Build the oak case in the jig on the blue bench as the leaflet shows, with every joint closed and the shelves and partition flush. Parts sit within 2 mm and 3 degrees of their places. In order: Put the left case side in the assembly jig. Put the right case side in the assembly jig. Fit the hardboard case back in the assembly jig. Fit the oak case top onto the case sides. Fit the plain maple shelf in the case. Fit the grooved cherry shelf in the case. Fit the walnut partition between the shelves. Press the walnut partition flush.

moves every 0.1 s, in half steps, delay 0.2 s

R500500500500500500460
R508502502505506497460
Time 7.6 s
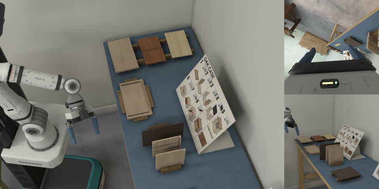C554 R424847441522568430570539559110e323777481

R522506504512514493460
R543510509522526486460
R559514513533538480460
R570516517537546476460
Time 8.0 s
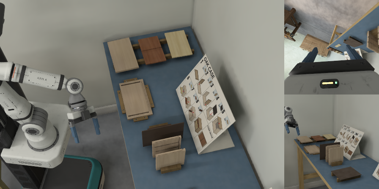C554 R427847442520571432575534557091e325776481

R575518517539550475460
R576518518541550476467
R577518520541550476500
R578518519540550474500
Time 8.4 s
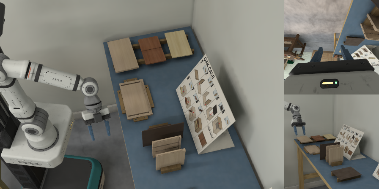C554 R441851445513584447594507534055e343773482

R580518518540550474500
R580518518540550474500
R581518520541550476500
R581518520541550476500
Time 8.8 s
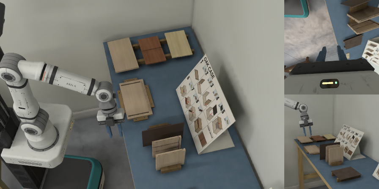C554 R457855449513594468599485497036e359773481

R581518520541550476500
R583518519540550474500
R585520518540550474500
R585522518541550476500
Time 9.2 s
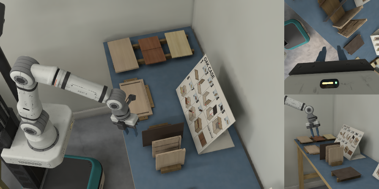C554 R474859453522597489587476457036e372774478

R585526518542550477500
R585532518541552478500
R586538517540552476500
R578544515536546478500
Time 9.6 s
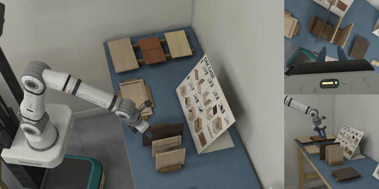C554 R491864456537593506561481423036e383777474

R565550511531538481500
R548546508523530488500
R531538506514520492500
R516524505508512494500
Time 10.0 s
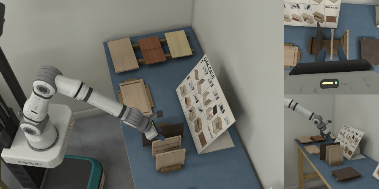C554 R506873459552585513531495405036e393781472

R508516502504506495500
R504506503
R503502501502500499500
R501500502
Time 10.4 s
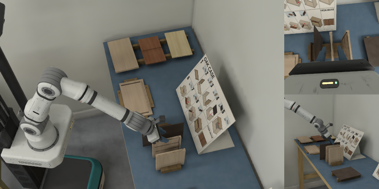C554 R510878459556582513523500403036e398784471

R498500501500500500500
R498500501
hold
hold
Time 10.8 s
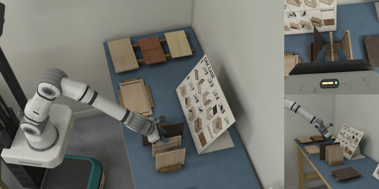C554 R510878459556582514523500403036e398784471

R500510500
R500524500501500502500
R500540500
R500546500
R500546500
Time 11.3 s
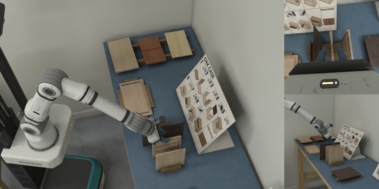C554 R510880459556582514523500403036e399784470

R500544500
R500538500
R500530500
R500520500
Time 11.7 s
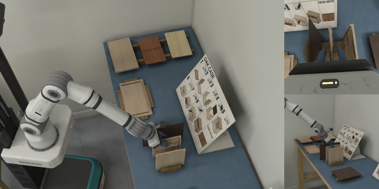C554 R510889459555582514523501403036e404787469

R500512500
R500506500
hold
R500500500
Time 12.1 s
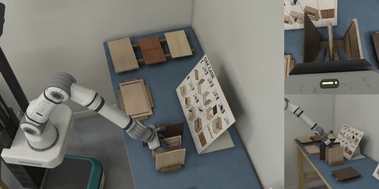C554 R510894459555582514523501403036e406789469

R500500500500502500464
hold
hold
hold
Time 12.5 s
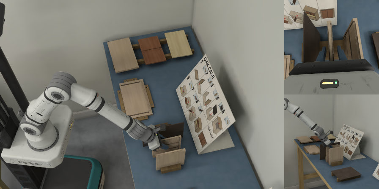C554 R510894459555582513523501403036e406789469

hold
hold
hold
hold
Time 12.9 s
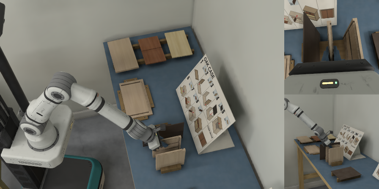C554 R510894459555582513522501403012e406789469

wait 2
R498478501
R498454501
R496432502
R494422506497498499500
R491404512495498498500
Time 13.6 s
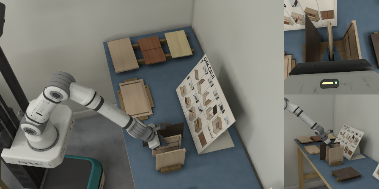C554 R510891459555582513522500402012e404787469

R485386519492500498500
R478378530488500495500
R473384542486500496500
R467396561486500496500
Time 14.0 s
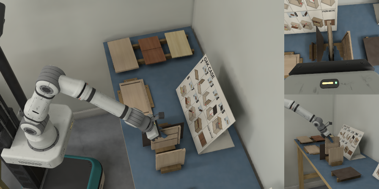C554 R508872462556582511523497403012e394782473

R459412576488500495500
R453438594493500495500
R450464606
R451490615501500497500
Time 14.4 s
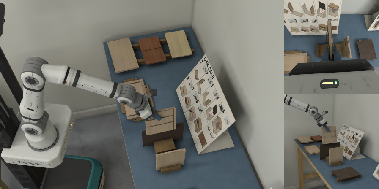C554 R502851473558581503523487403012e379776479

R453506619504500498500
R451518620504500500500
R453526619507500501500
R454532618507500501500
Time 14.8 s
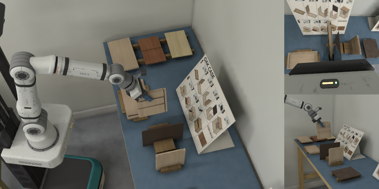C554 R493847493560580501522485404012e368774484

R453536616508498502500
R455542615508498502500
R457546614508498502500
R458550616508498502500
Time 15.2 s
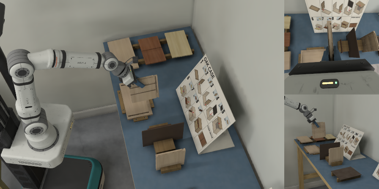C554 R483853520560580504522489403012e366773486

R457552614507500505500
R459558610507500505500
R460562608506498503500
R461572600506498503500
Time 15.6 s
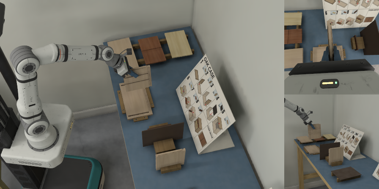C554 R474863543558581508522494403012e370774492

R463578592506500503500
R472578574
R480572556504500503500
R487554534
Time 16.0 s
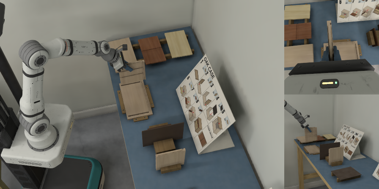C554 R467877563556582512523498403012e376778503

R492538518
R496522509
R497514504
R499504503
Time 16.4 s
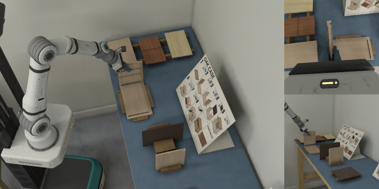C554 R464889572556582513522500403012e381781512

hold
hold
hold
hold
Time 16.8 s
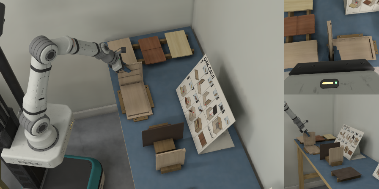C554 R463890573555582513522500403012e382782513

R501504497
R502510495
R502512495
R501508497
R500506500
R500506500
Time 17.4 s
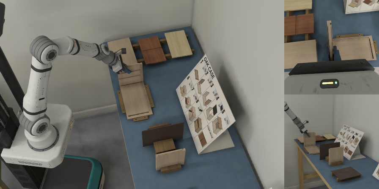C554 R464892572555582513522500403012e383782513

R500504500
hold
hold
R500506500
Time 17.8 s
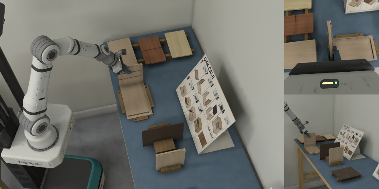C554 R464893572556582513522500403012e383783514

R501512502
R501516502499500503500
R501520502
hold
hold
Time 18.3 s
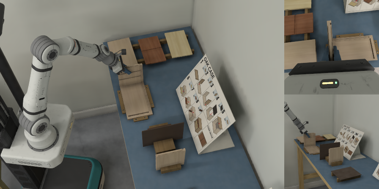C554 R464894572556582512522500402012e384783514

R500506500
R500500500500500500522
hold
hold
hold
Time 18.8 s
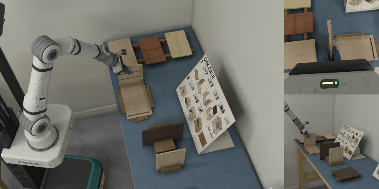C554 R464894572555582512522500402012e384783515

R500498500
hold
hold
hold
R500480500
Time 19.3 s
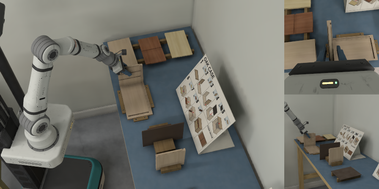C554 R464894572555582512522500402034e384783515

R500460500
R500442500
R500438500500498500503
R498432501500494500500
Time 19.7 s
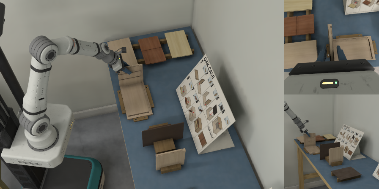C554 R464889572555582512522500402034e382782513

R496428502500490500500
R493428504500482500500
R490434507500476500500
R492448506500476500500
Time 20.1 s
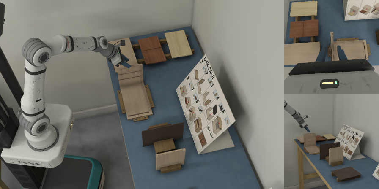C554 R463875572555582515527500404037e377779507

R494464506500482500500
R496480505500488500500
R497486504
R498494501500496500500
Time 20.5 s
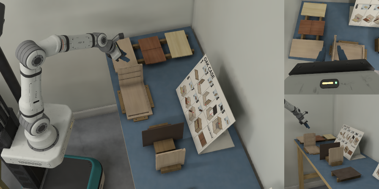C554 R462866574552582523540500408037e372776501

R500498500
hold
hold
hold
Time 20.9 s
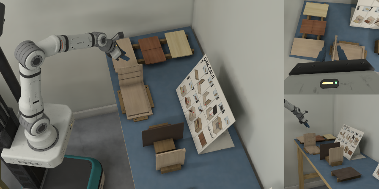C554 R462864574551582525544500410037e372776500

B501500494
B504500485
B507500471
R504502498 B509500456
B512499440
R501500497 B514499426
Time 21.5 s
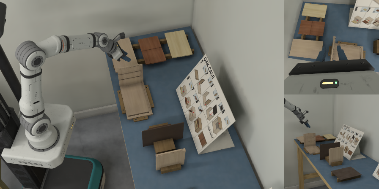C554 R465864571551582524542500409037e373776499

R504500495500502500500 B516499413
B518498402
B520497394
R502500495 B521497388
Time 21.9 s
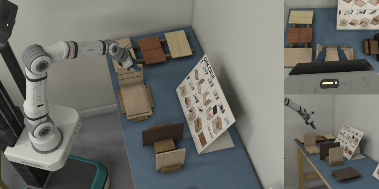C554 R481864553554582517529500404037e381776494

B520498386
R497500506 B522495385
B522493387
R502500492 B517497390
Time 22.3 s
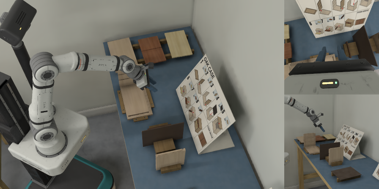C554 R499864522556582506510500400037e390776482

B518492399
B519488416
R499498489502500499500 B514492425
R501500518 B512489435
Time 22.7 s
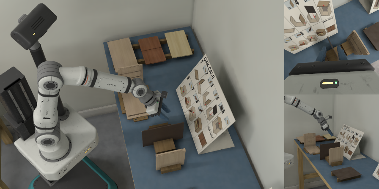C554 R514865474556582489481499402037e398776467

R498500501 B511485456
R497500495 B506487466
B504485476
R500500500 B500484489
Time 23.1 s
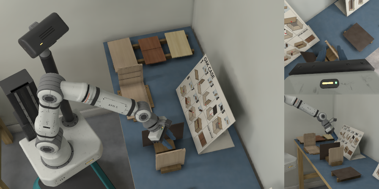C554 R516864440553582480463501407037e401776457

R500498500
hold
hold
hold
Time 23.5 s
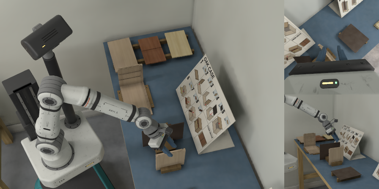C554 R517865434552582478460500408037e402776454

hold
hold
hold
hold
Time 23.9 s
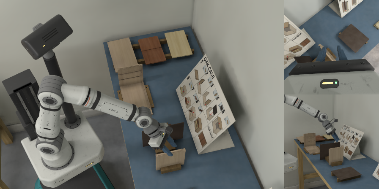C554 R517864435552582477460500408037e402776454

hold
R498506505500488500500 B500500500
R497512511501476502500
R495522512500464504500
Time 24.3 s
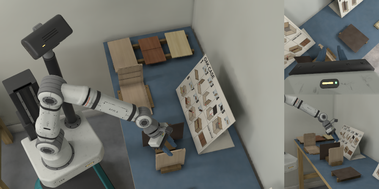C554 R517864434552582477460500408037e402776454

R493526520499456503500
R492530523498452501500
R494534519498452501500
R493534520500456500500
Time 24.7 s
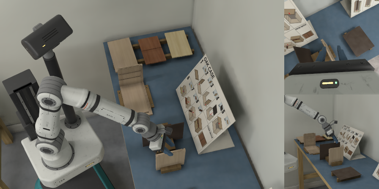C554 R516868437555583489481500402037e402776453

R492532518501462497500
R495528512501472497500
R498522508501480497500
R498516505502486499500
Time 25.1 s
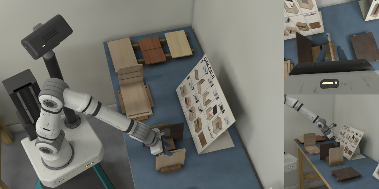C554 R514876441556583508514500401037e404776451

R497510504500492500500
R498504501500496500500
hold
hold
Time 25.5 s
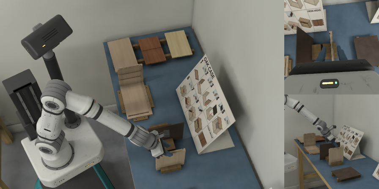C554 R514879442555582513522500403037e406777450

hold
R502518499
R502538499
R502554499
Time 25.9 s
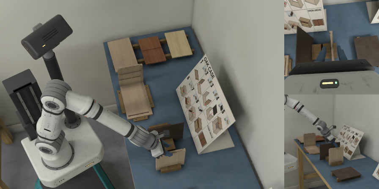C554 R514879442555582513523500403037e406777450

R502556499
R500548500
R500538500
R500524500
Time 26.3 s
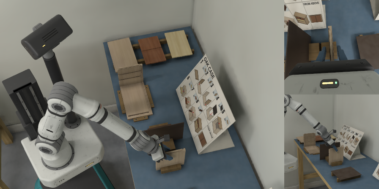C554 R514889442555582513523500403037e412779449

R498514501
R500506500
hold
R500500500
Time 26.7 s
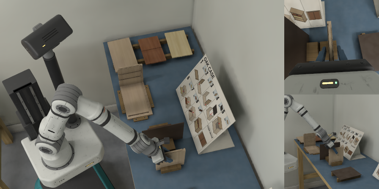C554 R514894442556582513523500403037e415781448

R498500501500500500463
hold
hold
hold
hold
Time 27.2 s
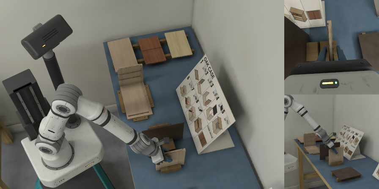C554 R514894442556582513523500403028e416781448

hold
hold
hold
R500478500
R500456500
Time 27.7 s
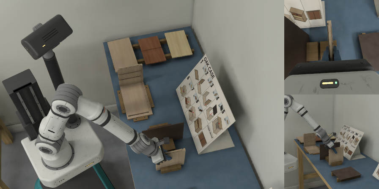C554 R514894442556582513523500403012e416781448

R502436499
R502426499
R508408498502500499500
R512390496
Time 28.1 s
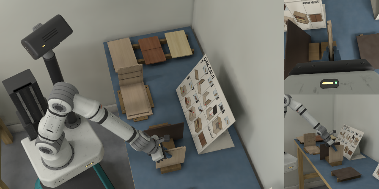C554 R514889442555582513523500403012e411779449

R518380495501500497500
R522380495
R522396495
R519416497498500501500
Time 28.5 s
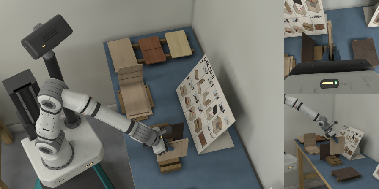C554 R516866442556582514523501403012e402776451

R514440497
R509458500
R506476499
R504486498
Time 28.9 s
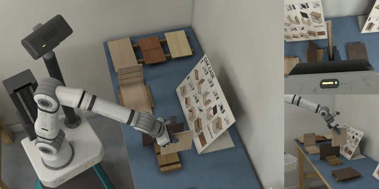C554 R520850441555582513523500403012e400775451

R502494499
R500496500
hold
hold
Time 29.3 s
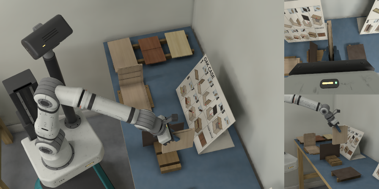C554 R521845440555582513523500403012e400775451

R499498498
B496500501
B490500501
B482500500
R499498503500502500500 B475500500
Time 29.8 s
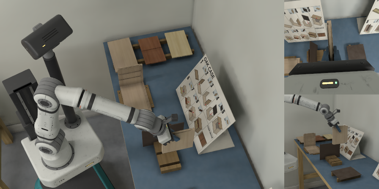C554 R521845440555582513523500403012e399775452

B468500500
B461500500
B454500499
R496498502 B449500499
